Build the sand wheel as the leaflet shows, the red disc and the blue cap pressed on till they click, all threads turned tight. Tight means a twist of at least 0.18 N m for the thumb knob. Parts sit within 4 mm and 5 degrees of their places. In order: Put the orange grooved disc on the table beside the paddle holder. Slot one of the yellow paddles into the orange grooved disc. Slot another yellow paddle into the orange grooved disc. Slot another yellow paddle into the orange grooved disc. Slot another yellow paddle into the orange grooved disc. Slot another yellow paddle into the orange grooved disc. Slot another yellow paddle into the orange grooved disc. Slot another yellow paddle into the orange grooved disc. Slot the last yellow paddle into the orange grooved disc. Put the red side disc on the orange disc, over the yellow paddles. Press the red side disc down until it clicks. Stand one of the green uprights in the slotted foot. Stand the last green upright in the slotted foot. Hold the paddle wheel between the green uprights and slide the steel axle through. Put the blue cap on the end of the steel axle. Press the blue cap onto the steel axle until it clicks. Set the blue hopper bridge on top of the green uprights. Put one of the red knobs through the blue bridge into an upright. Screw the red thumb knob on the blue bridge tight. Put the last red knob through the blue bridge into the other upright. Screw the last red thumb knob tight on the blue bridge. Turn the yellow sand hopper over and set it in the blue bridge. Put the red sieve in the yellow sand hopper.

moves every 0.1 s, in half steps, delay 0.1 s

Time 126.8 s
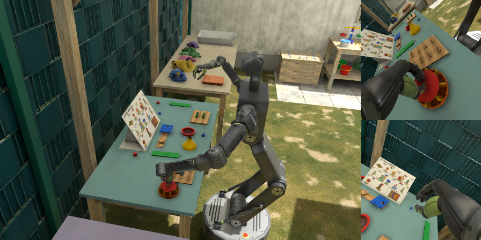C531 R539720784456588482410457508012t515533624i524560626m506561625r490540566l479539560e632744781 L494800580500600501487501401014t516465623i524436625m506437624r491460562l479460556e554722544

L505464503r500500502l500500502
L504474501
hold
hold
hold
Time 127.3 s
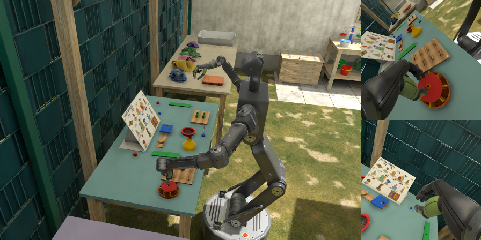C531 R539720784456588482410457508012t515533624i524560626m506561625r490540566l479539560e632744781 L494793580500600500487500401026t515474624i524432626m506432625r491460566l479461560e556720542

hold
hold
hold
hold
hold
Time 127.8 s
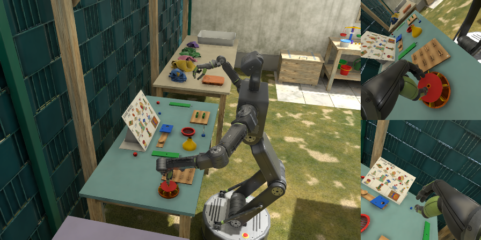C531 R539720784456588482410457508012t515533624i524560626m506561625r490540566l479539560e632744781 L494793580500600500487500401026t515474624i524432626m506432625r491460566l479461560e556720542

hold
hold
hold
hold
hold
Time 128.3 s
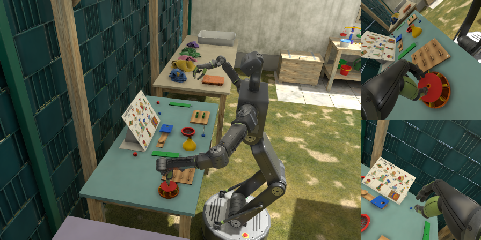C531 R539720784456588482410457508012t515533624i524560626m506561625r490540566l479539560e632744781 L494793580500600500487500401026t515474624i524432626m506432625r491460566l479461560e556720542

hold
hold
hold
Rt499498501i500503501m500499499
Rt499488502i499515503m499491492
Rt499472502i498531502m499482474
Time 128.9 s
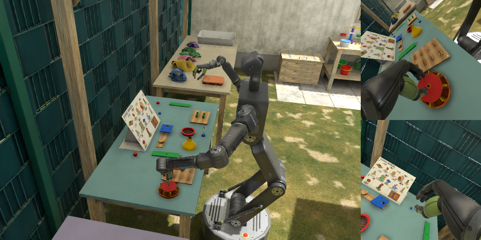C531 R539720784456588482410457508014t515532625i524562626m506560625r490540566l479539560e632744781 L494793580500600500487500401026t515474624i524432626m506432625r491460566l479461560e556720542

Rt500462499i495538498m500484459
Rt501466496i493530495m501493460
Rt501480496i494516496m501501476
Ri496506498
hold
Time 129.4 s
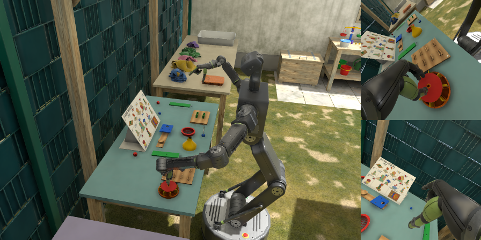C531 R539720784456588482410457508070t515489623i516605624m506543576r490540566l479539560e632744781 L494793580500600500487500401026t515474624i524432626m506432625r491460566l479461560e556720542

Rt500501500i499499500m500500499
Rt500515501i500489502 L499488504501496502500
R502496499t500517499i500485501 L497472513503492503500
Rt500515495i500485496 L495446526507484504500
Rt500510490i500488490 L492420541510474506500
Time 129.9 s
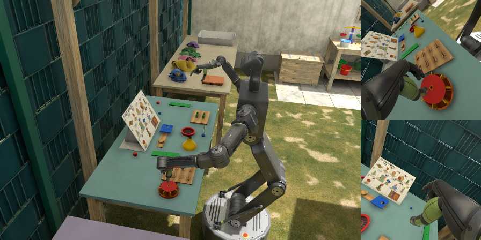C531 R539720784456588482410457508050t515503623i515592625m506544574r490540566l479539560e632744781 L494789582498600502491501400026t515474624i524432626m506432625r491460566l479461560e557719541

Rt500504494i500495492 L489404551510468508500
Rt500503493i500496492 L488396555513466509500
Rt500504498i500498500l500500499 L488392557513464509500e523468484
Rt500508497i501493500m500500497r500500498l500500498 L489392559513464509500e519468487
Rt500500499i500500499m500500499r500500501l501500500 L487392559515466510500
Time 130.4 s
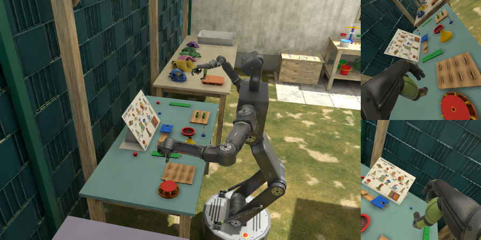C531 R539720784456588482410457508036t516512614i515582616m506544574r490540566l479539559e632743781 L490762597488599510522513403026t515474624i524432626m506432625r491460566l479461560e563711536

Rm500500501r500500501l500500501 L486394557515466510500
Ri499503498m500500502l500500501 L488394557513464509500
L488394557513464509500
L489392559515464508500
L487392559515464508500
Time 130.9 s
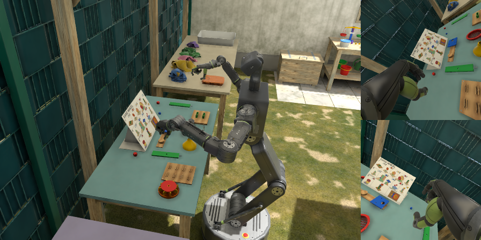C531 R539720784456588482410457508036t515511613i515582613m506544574r490540566l478539560e632743781 L485733613474595516549527418026t515474624i524432626m506432625r491460566l479461560e564706535

L487394559513464509500
L489394559513464509500
L488396557513464509500e444468540
L487402553513466509500
L491420544510472508500
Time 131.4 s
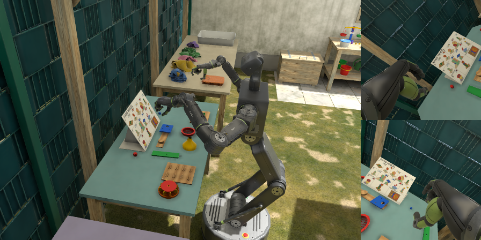C531 R539720784456588482410457508037t515511613i515582613m506544574r490540566l478539560e632743781 L481704630461590517570541442026t515474624i524432626m506432625r491460566l479461560e551701543

L496444530508480506500
L500468515505490503500
L501486504502496501500
hold
hold
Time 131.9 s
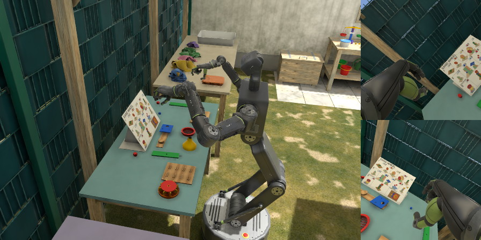C531 R539720784456588482410457508037t515511613i515582613m506544574r490540566l478539560e632743781 L479693636455588516575547454026t515474624i524432626m506432625r491460566l479461560e543695551

hold
hold
hold
R503496497 L503500497
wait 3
B500504500
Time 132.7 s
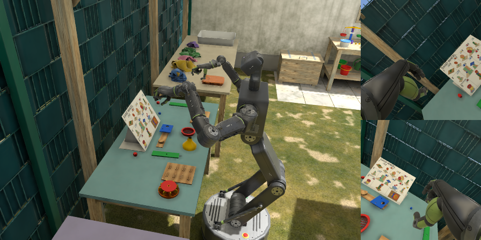C531 R539720784456588482410457508037t515511613i515582613m506544574r490540566l478539560e632743781 L479694636456588516575547454026t515474624i524432626m506432625r491460566l479461560e543696551

L501498498 B500514500
B501528500
B501540500
L497502480 B501549501
B501555501
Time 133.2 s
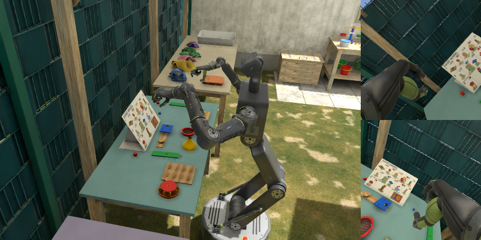C531 R537720775456588481410457508037t515511613i515582613m506544574r490540566l478539560e629743771 L477694627455588516575546453026t515474624i524432626m506432625r491460566l479461560e541696540

B501558500
B501556500
B501550500
B500540501
B500529500
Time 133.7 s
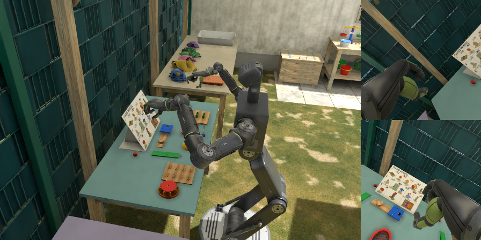C531 R529720743456588482410457508037t515511613i515582613m506544574r490540566l478539560e622744742 L469694595456588517575547454026t515474624i524432626m506432625r491460566l479461560e534696511

B500517500
hold
hold
hold
hold
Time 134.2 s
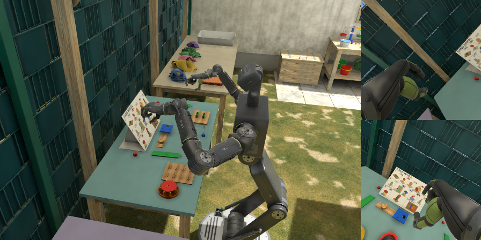C531 R528720736456588482410457508037t515511613i515582613m506544574r490540566l478539560e620744733 L468694587456588516575547454026t515474624i524432626m506432625r491460566l479461560e532695503

R500494492
hold
hold
hold
hold
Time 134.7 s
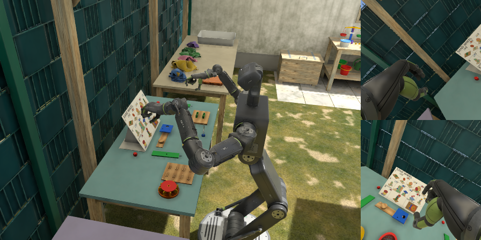C531 R527720736456588482410457508037t515511613i515582613m506544574r490540566l478539560e620743734 L468694587456588516575547454026t515474624i524432626m506432625r491460566l479461560e532696503

R497512488502494499500
R486528473506484498500
R475550453509474495500
R466568437511464495500
R461578425513458494500
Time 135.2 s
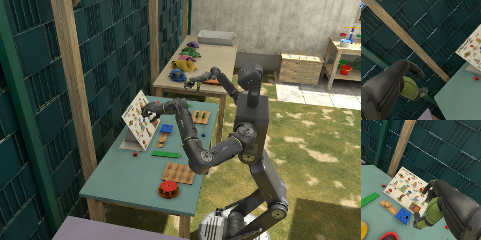C531 R524726731460590481409459496037t515511613i515582613m506544574r490540566l478539560e619745733 L468694588455588516575547454026t515474624i524432626m506432625r491460566l479461560e532696503

R458584422515456494500
R458584422515456494500
R458586422515456494500
R458584422515456494500e437526480
R458584420515456494500
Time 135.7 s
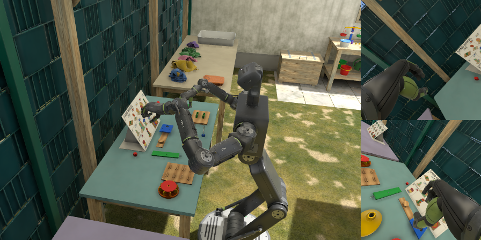C531 R513750710474595480417468455037t515511613i515582613m506544574r490540566l478539560e610748731 L468694588456588516575547454026t515474624i524432626m506432625r491460566l479461560e532696503

R458586420515454494500
R458586422515456494500
R458584422513456494500
R460584422513456494500
R460584420515456494500
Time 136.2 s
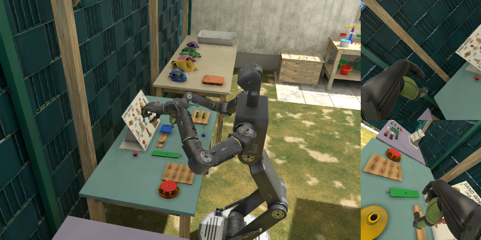C531 R501774689488598485442481421037t515511613i515582613m506544574r490540566l478539560e589755722 L468694587456588516575547454026t515474624i524432626m506432625r491460566l479461560e532696503

R460584422515456494500
R461580424515458494500
R465574431514462496500
R474556449510470497500
R485536467506480498500
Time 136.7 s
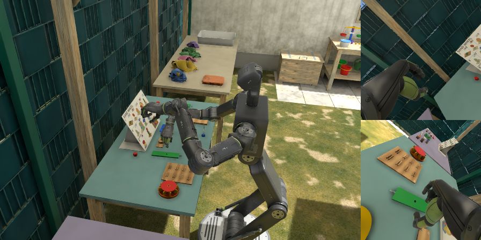C531 R490797668498600497478496403037t515511613i515582613m506544574r490540566l478539560e567756705 L467694587456588516575547454026t515474624i524432626m506432625r491460566l479461560e532696503

R494514485
R501502496501498502500
hold
R503498503500500500500
hold
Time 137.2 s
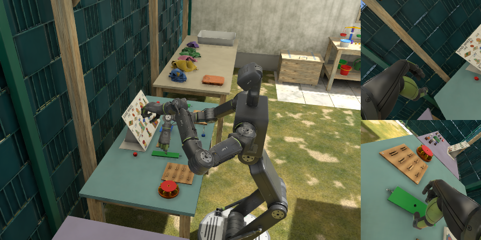C531 R488803664499600499487499401037t515511613i515582613m506544574r490540566l478539560e562755700 L468694587455588516575547454026t515474624i524432626m506432625r491460566l479461560e532696503

hold
R502498499
hold
R502502501
R502510501
R502518499
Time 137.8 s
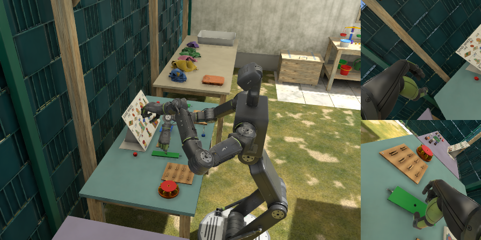C531 R488803664499600499487499401037t515511613i515582613m506544574r490540566l478539560e562755700 L468694587456588516575547454026t515474624i524432626m506432625r491460566l479461560e532696503

R502528499498500501500
R502532501
R502530501498500501500
R502524501
R502518501
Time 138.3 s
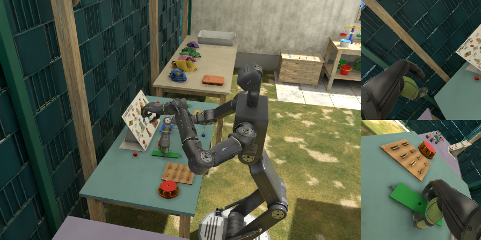C531 R488811664499600498487498401037t515511613i515582613m506544574r490540566l478539560e562756697 L468694587456588516575547454026t515474624i524432626m506432625r491460566l479461560e532696503

R502512501
R504512501t499501500
R504514499
hold
Rt500506495i501495494
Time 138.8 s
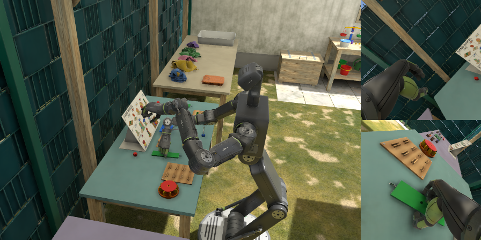C531 R488812664499600499487498401036t516511611i515582613m506544574r490540566l478539560e561756696 L468694587455588516575547454026t515474624i524432626m506432625r491460566l479461560e532696503

hold
Ri501495496
Rt500501500i500499500
R504502501498500501500t500506500i501493500m500500498r500500498l500500498
Rt501511499i502488498m500500497r500500497l501500497
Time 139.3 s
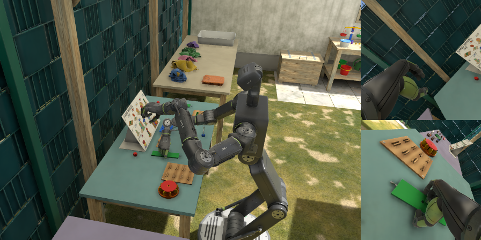C531 R487814664499600498487498401029t516516607i516578608m506544574r490540566l478539560e561756696 L467694587456588516575547454026t515474624i524432626m506432625r491460566l479461560e532696503

R504502501t501514498i502486497m500500497
Rt501516496i502485495m500500497r500500497l501501497
Rt502516496m500500497r500500497
Rm500500497l500500498
Rm500500497r500500497l500500498
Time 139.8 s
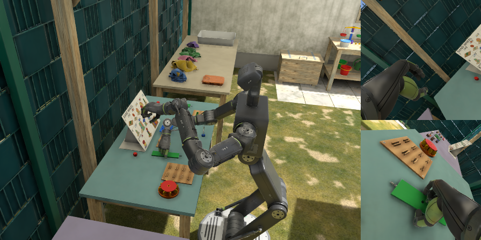C531 R487814664499600498487498401028t516517607i516577608m506544570r490540562l479540555e561756696 L468694587456588516575547454026t515474624i524432626m506432625r491460566l479461560e532696503

hold
Rt501515496m500500497r500501497l500501498
R504500499
R504496499m500500497r500501498l500501498
R504488499502500499500
R504478501
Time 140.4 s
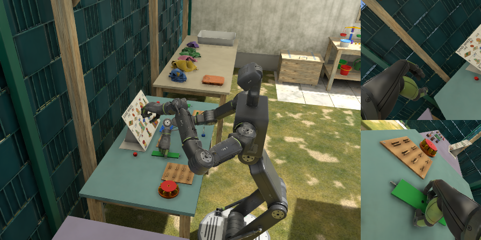C531 R488814664499600498487498401027t516518607i516577608m506544565r490541558l479541552e561756696 L468694587456588516575547454026t515474624i524432626m506432625r491460566l479461560e532696503

R502464501m500501499r499501499l500501499
R502450501
R502448501502500499500
R502460501
R502476499
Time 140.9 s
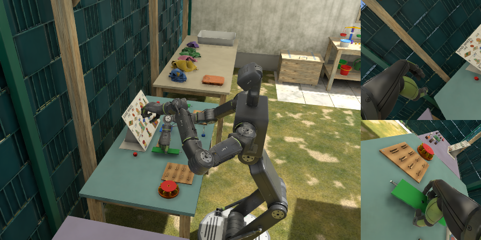C531 R488804664499600500487499401028t516518607i516577608m506545563r490542556l478542551e562755699 L468694587456588516575547454026t515474624i524432626m506432625r491460566l479461560e532696503

hold
R502496501
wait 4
R502498501
hold
hold
R503484512497504503500
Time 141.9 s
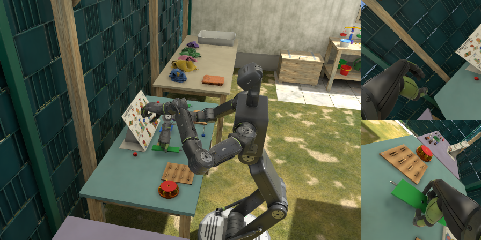C531 R488801664500600500487500401028t516518607i516577608m506545563r490542556l478542551e562754700 L468694587456588516575547454026t515474624i524432626m506432625r491460566l479461560e532696503

R503464526491508505500
R503440543486514508500
R504424555480518511500
R507418566476522513500
R511422572472526512500
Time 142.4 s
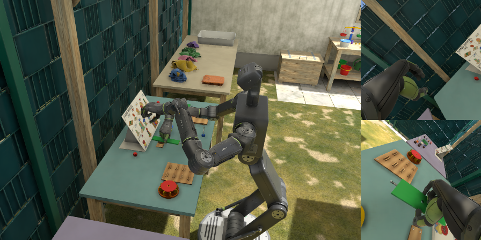C531 R488788674492599488476486404028t516518607i516577608m506545563r490542556l478542551e567754707 L468694587456588516575547454026t515474624i524432626m506432625r491460566l479461560e532696503

R520442575468530511500
R529466577465534509500
R538484579461536508500
R542494580458538507500
R542498580458538505500
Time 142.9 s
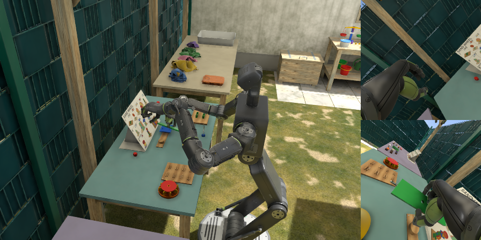C531 R494776694475589462452454425028t516518607i516577608m506545563r490542556l478542551e585758717 L468694587456588516575547454026t515474624i524432626m506432625r491460566l479461560e532696503

R542500580460538505500
R544500577460538506500
R544500577458538507500
R543500575458538507500
R542500574458538507500
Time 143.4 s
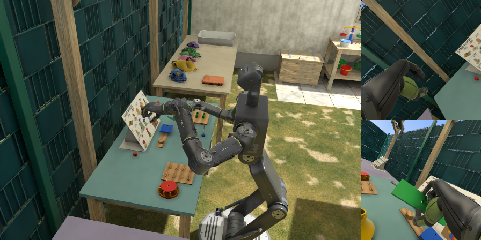C531 R505775716452567443436429470028t516518607i516577608m506545563r490542556l478542551e604765715 L468694587456588516575547454026t515474624i524432626m506432625r491460566l479461560e532696503

R542498574460540506500
R542498574460538505500
R541498574458538505500e531514475
R540500572458538507500e528514472
R542500572458538507500
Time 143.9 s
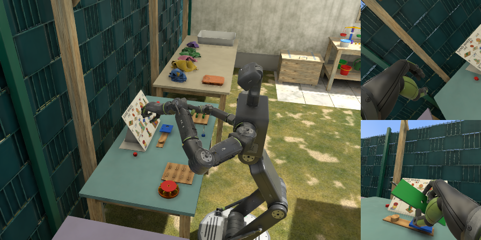C531 R515774737428541444439425524028t516518607i516577608m506545563r490542556l478542551e615771708 L468694587456588516575547454026t515474624i524432626m506432625r491460566l479461560e532696503

R542498572458540507500
R540496570460540506500
R539498568460538506500
R540496570458538507500
R541496570458540507500e519508476
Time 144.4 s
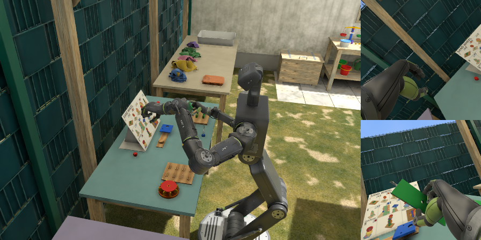C531 R526774757409517463461440570028t516518607i516577608m506545563r490542556l478542551e620775699 L468694587456588516575547454026t515474624i524432626m506432625r491460566l479461560e532696503

R539496568460540506500
R539496568460538505500
R539494568458538507500
R539494568460540506500
R537496567460538506500
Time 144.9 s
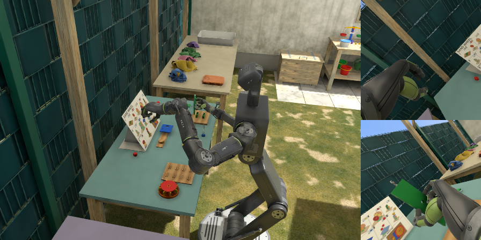C531 R536773778400502495495473596028t516518607i516577608m506545563r490542556l478542551e625776694 L468694587456588516575547454026t515474624i524432626m506432625r491460566l479461560e532696503

R533498562464536505500
R525506547472528503500
R518512530482518503500
R510512516490510501500
R503510503
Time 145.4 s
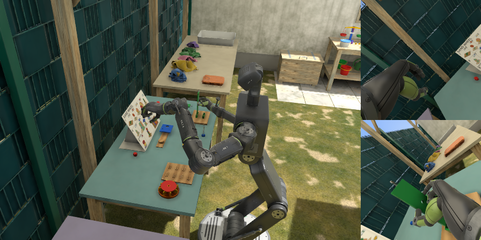C531 R543775792402500520520499598028t516518607i516577608m506545563r490542556l478542551e630773698 L468694588456588516575547454026t515474624i524432626m506432625r491460566l479461560e532696503

hold
R501500498
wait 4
R501496498
hold
R501496498
hold
hold
R499502498501498502500
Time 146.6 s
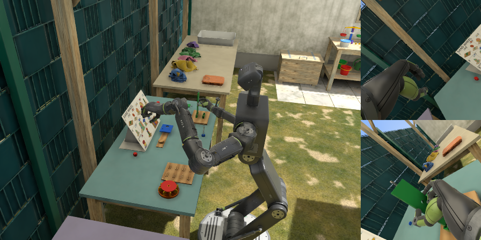C531 R543776792402501520520500598028t516518607i516577608m506545563r490542556l478542551e630773698 L468694588456588516575547454026t515474624i524432626m506432625r491460566l479461560e532696503

R498508499t500515495r500501499
hold
R501500498
hold
hold
